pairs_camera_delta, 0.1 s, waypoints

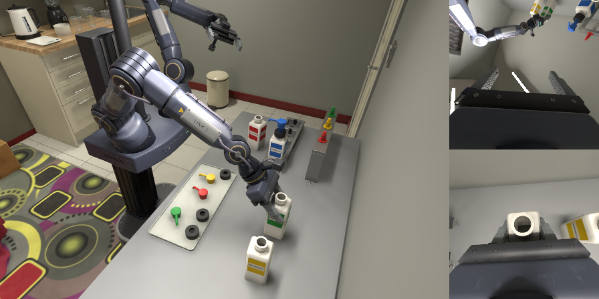R 163 171 766, 59 77 25, -42 56 -72, 58. L 5 -415 1044, 15 66 -73, 91 20 37, 110. Base. Camera 722, 0 -79 -62

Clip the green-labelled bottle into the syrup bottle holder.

R: position x=+29 y=-72 z=+29 rotation rx=-0.2 ry=+0.1 rz=-0.1 grip=-10 | L: position x=-1 y=+0 z=+0 rotation rx=+0.0 ry=+0.0 rz=-0.1 | base forward=+0 left=+0 turn_left=+0.0
